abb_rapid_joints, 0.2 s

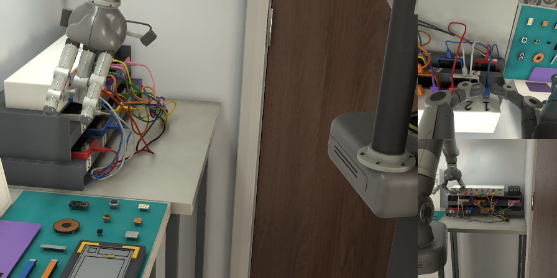R joints -59 30 23 88 -29 62 -99, 204 627 1008, 1 21 -98, -97 22 3, 8, tips 0 -17 159, 30 126 155, 0 14 161, -30 126 155. Torso joints 708. Base. Camera -944 607 1415, 90 -17 -39, -17 -99 4
MoveAbsJ [-59.4,29.7,23.0,88.2,-28.6,61.6,-98.7], vmax, fine, tool0;
g_MoveTo 8.0;
Set_thumb [0.0,-17.4,158.5];
Set_index [30.3,125.7,155.3];
Set_middle [0.0,13.8,160.5];
Set_ring [-30.3,126.4,155.4];
Set_torso [708.3];
Set_base [0.0,0.0,0.0];

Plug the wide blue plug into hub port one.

MoveAbsJ [-59.5,30.0,23.0,87.9,-28.7,61.5,-98.6], vmax, fine, tool0;
g_MoveTo 0.0;
Set_thumb [0.0,-2.4,148.4];
Set_index [30.3,125.8,155.2];
Set_middle [0.0,-9.1,146.2];
Set_ring [-30.3,126.4,155.5];
